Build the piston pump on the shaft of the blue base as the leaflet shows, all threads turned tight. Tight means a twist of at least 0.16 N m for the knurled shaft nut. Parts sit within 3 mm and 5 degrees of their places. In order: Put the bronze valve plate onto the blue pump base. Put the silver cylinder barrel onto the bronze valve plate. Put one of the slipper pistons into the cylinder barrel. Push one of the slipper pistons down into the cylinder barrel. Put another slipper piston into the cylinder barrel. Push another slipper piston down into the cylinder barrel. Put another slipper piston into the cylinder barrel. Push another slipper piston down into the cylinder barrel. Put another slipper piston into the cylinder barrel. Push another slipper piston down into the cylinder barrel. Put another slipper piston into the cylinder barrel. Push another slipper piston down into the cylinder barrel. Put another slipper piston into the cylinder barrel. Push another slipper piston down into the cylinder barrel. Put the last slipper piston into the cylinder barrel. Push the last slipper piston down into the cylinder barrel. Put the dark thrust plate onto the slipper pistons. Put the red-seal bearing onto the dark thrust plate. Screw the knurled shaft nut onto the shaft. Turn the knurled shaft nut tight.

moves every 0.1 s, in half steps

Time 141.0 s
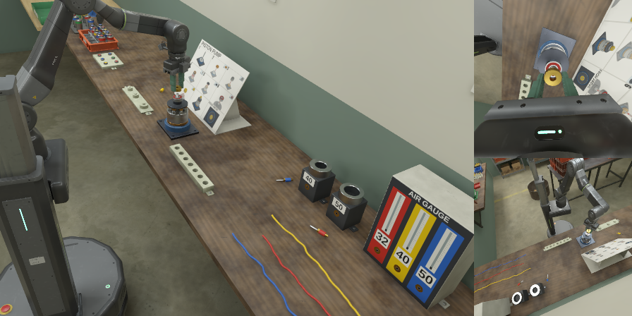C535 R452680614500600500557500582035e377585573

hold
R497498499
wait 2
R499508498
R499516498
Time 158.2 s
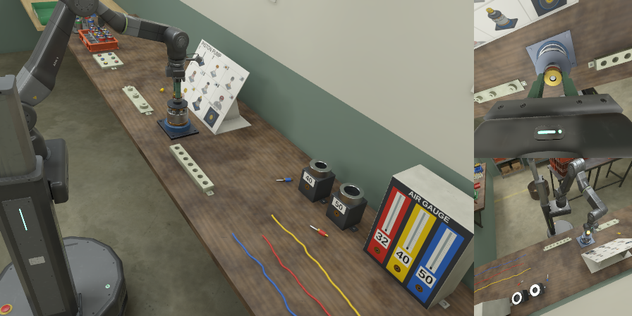C535 R451687615500600500520500402035e378587575

R503500496502610499500
R503500496500610500500
R503500496500610500500
R502500495499610498500
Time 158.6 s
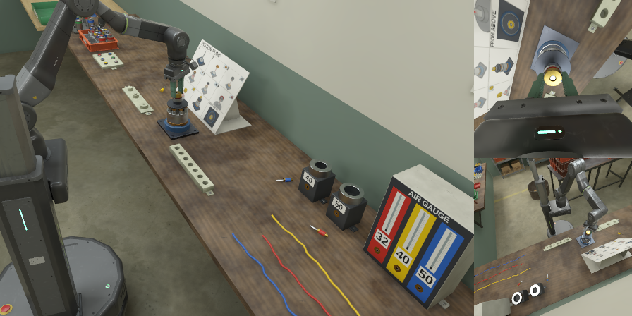C535 R451687615499600500442500418035e379587575

R502500495499610498500
R502500495499610498500
R502500495499610498500
R502500495500608500500
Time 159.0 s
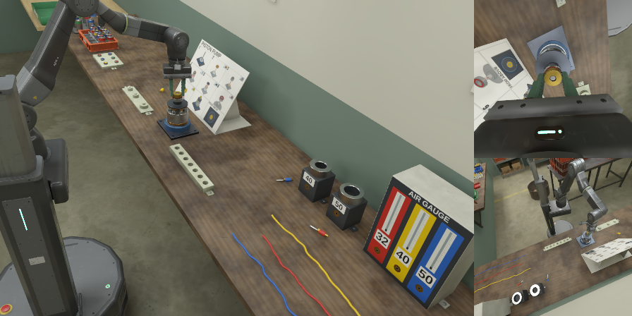C535 R451687615500600501401500486035e378587575

R501500493498608501500
R501500493498610501500
R501498493498604501500
R499498494498564501500
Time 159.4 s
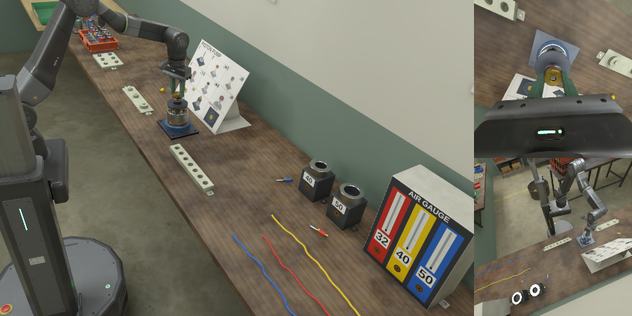C535 R452687615500600501418500557035e378587575

R499498494500524500500
hold
hold
R499498494498498501510
hold
